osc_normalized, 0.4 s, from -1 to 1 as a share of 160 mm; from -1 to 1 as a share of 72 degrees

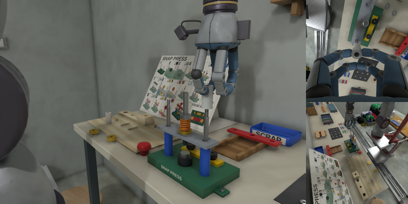R 671 -51 1019, 0 0 -100, 95 33 1, 15, tips 18 -16 131, 18 16 130, -18 5 130, -18 -5 131. Camera 325 -316 1104, 57 79 -22, 81 -59 -2

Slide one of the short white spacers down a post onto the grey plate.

[0.002, 0.000, -0.049, 0.000, 0.000, 0.000, 0.99, 0.000, 0.000, 0.000, 0.000, 0.000, 0.000, 0.000, 0.000, 0.000, 0.000, 0.000, 0.000]
